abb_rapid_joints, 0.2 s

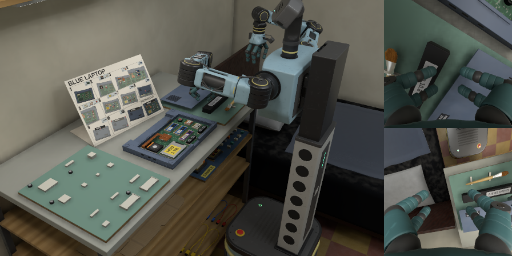R joints 109 83 -81 133 112 -108 -26, 319 -289 1033, 0 1 -100, 18 98 1, 69, tips 19 -42 127, 19 44 130, -19 44 130, -19 -44 130. L joints 98 14 -103 89 98 -79 -76, 454 -5 876, 0 0 -100, 87 50 0, 34, tips 19 25 110, 19 -25 110, -19 -25 110, -19 25 110. Torso joints 635. Base. Camera -412 1378 1740, 47 -70 -53, -83 -56 0
T_ROB_R: MoveAbsJ [109.0,83.1,-80.7,132.9,112.2,-108.0,-26.0], vmax, fine, tool0;
T_ROB_R: g_MoveTo 69.2;
T_ROB_R: Set_thumb [18.6,-41.8,127.2];
T_ROB_R: Set_index [18.6,43.6,129.5];
T_ROB_R: Set_middle [-18.6,43.6,129.5];
T_ROB_R: Set_ring [-18.6,-43.6,129.5];
T_ROB_L: MoveAbsJ [97.6,13.9,-103.2,89.2,97.5,-78.7,-76.3], vmax, fine, tool0;
T_ROB_L: g_MoveTo 34.4;
T_ROB_L: Set_thumb [18.5,25.3,109.5];
T_ROB_L: Set_index [18.6,-25.3,110.0];
T_ROB_L: Set_middle [-18.6,-25.0,109.9];
T_ROB_L: Set_ring [-18.6,25.0,109.9];
Set_torso [635.3];
Set_base [0.0,0.0,0.0];

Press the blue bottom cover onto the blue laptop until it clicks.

T_ROB_R: MoveAbsJ [106.3,80.0,-82.4,128.9,108.5,-104.7,-29.3], vmax, fine, tool0;
T_ROB_R: g_MoveTo 40.9;
T_ROB_R: Set_thumb [18.6,-26.9,111.3];
T_ROB_R: Set_index [18.6,28.6,112.2];
T_ROB_R: Set_middle [-18.6,28.6,112.2];
T_ROB_R: Set_ring [-18.6,-28.1,112.2];
T_ROB_L: MoveAbsJ [98.6,14.0,-102.5,88.5,98.5,-79.8,-69.0], vmax, fine, tool0;
T_ROB_L: g_MoveTo 34.3;
T_ROB_L: Set_thumb [18.5,25.8,109.5];
T_ROB_L: Set_middle [-18.6,-25.1,109.8];
T_ROB_L: Set_ring [-18.6,25.1,109.9];
